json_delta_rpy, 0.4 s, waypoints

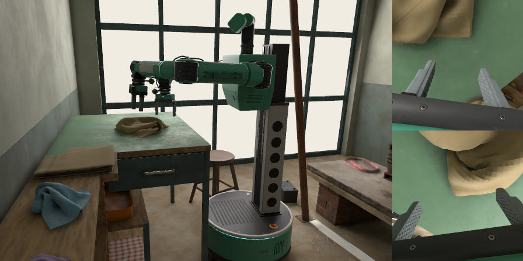R 504 -144 891, 0 0 -100, 82 -57 0, 110. L 668 62 964, 9 2 -100, -50 86 -3, 64. Base. Camera 642 1588 1225, -18 -95 -25, -98 18 1

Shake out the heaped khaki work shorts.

{"right": {"position": {"x": 0.0, "y": -0.1, "z": 0.0}, "rotation": {"roll": 0.6, "pitch": 0.4, "yaw": -0.4}}, "left": {"position": {"x": -24.0, "y": -3.5, "z": -65.1}, "rotation": {"roll": -1.0, "pitch": 3.5, "yaw": 11.2}}, "base": {"forward": 0.1, "left": -0.3, "turn_left": 0.0}}
